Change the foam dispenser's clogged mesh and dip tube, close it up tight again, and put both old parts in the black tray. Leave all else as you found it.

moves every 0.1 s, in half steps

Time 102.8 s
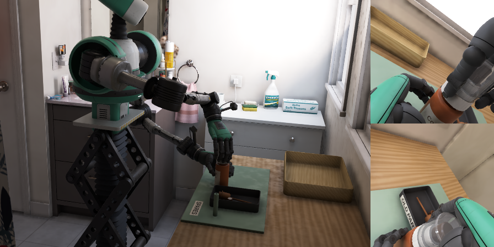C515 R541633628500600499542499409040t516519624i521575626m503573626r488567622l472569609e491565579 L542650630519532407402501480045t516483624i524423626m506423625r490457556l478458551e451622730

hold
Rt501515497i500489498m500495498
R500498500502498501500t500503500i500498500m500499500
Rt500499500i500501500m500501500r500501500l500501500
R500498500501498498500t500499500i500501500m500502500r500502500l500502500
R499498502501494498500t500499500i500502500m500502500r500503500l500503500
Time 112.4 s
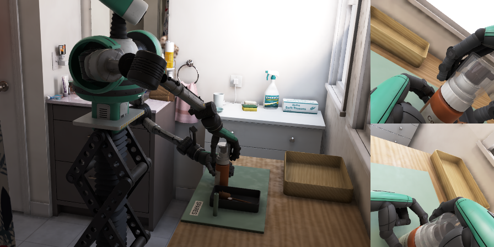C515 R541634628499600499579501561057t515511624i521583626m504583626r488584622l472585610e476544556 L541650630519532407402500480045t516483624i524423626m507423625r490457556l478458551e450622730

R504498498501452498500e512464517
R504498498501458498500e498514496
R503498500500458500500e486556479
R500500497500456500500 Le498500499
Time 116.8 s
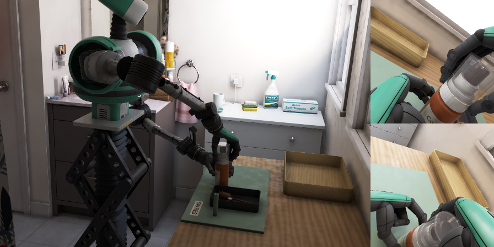C515 R541634628500600500586500550040t516520624i521576625m504574625r488567622l472570609e474546555 L541650630519532407402501480045t515483624i525423626m506423626r490457556l478458551e450623730

R500502500500582500500e506542505
R499502502500594500500
R500502503498606499500e544536545
R500500503497614500500
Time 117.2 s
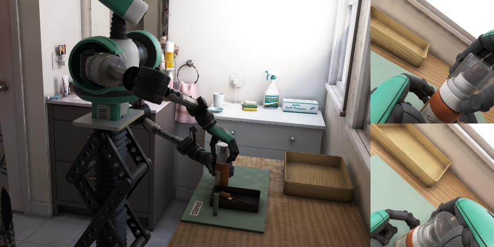C515 R541634628500600500598500480040t516519624i521576625m504574625r488567622l472570609e479555559 L541650630519532407402501480045t515482624i525422626m506423626r490457556l478458551e450622730

R502500501499618502500e558536574
R502500501499618502500
R500500500499616502500t503534489e547540583
R499500502499586502500
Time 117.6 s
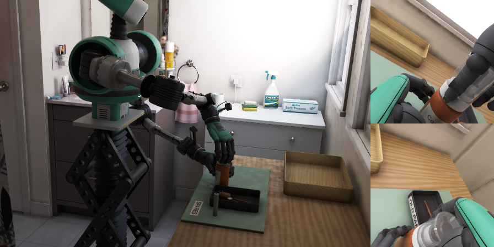C515 R541634628501600501550500414040t516519624i521576625m504574625r488567622l472570609e489563575 L542650630519532407402500480045t516482624i525422626m506423626r490457556l478458551e451623730

R499500502497540500500
hold
hold
R500500500500500503500t502532490i499479495m500488497
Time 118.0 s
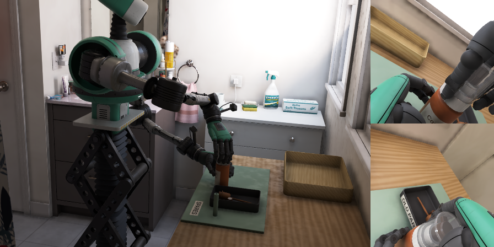C515 R541634628501600500542500409040t516519624i521576625m504574625r488567622l472570609e491565579 L542650630519532407402501480045t516482624i525422626m506423626r490457556l478458551e451623730

Rt501516497i499490498m500494499
Rt500499500i500500501m501500500
R500498500500498500500i500501500m500501500r500501500l500501500
R500500500500496500500t500499500i500502500m500502500r500502500l500502500
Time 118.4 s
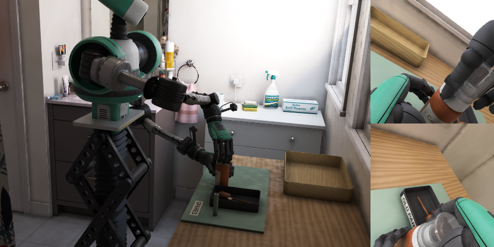C515 R541634628500600500543500410044t516517624i521577626m504575626r488568622l472570609e491565579 L542650630519532407402501480045t516482624i525422626m506423626r490457556l478458551e451623730

R500500500500492500500t500499500m500502500r500503500l500503500
R500500500500482500500t500497500i500503500m500503500r500504500l500504500 Li497523494m500521493
R500500500500446500500t500491500i500508500m500508500r500514500l501510500
R501500498500408500500t499493500i500507500m500506500l500513500e468464437
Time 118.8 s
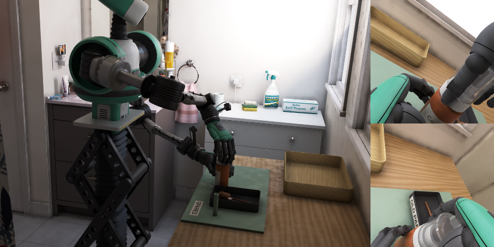C515 R541634628500600500567500426055t516512625i521583626m504581626r488577622l472578609e489564575 L542650630519532407402501480045t516482624i524423626m507423626r490457556l478458551e450623730

R498500499502388501500t499496500i500503500
R497498498502384501500t499500500i500498500l500505500e444460420
R496500499500384500500
R499498502501388498500t500501500e449462445
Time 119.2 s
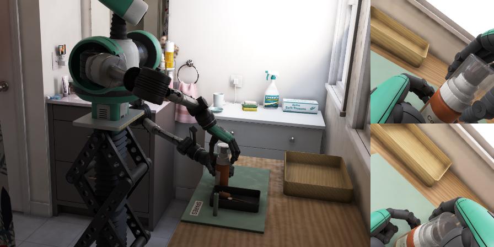C515 R541634628499600499600501502058t515510624i521583626m504583626r488583622l472586609e479555559 L541650630519532407402501480045t516482624i524423626m507423626r490457556l478458551e450623730

R500498500503400500500
R500500500502412501500e484450485
R500500500502422501500
R502498497503438500500e514442518 Le500500497
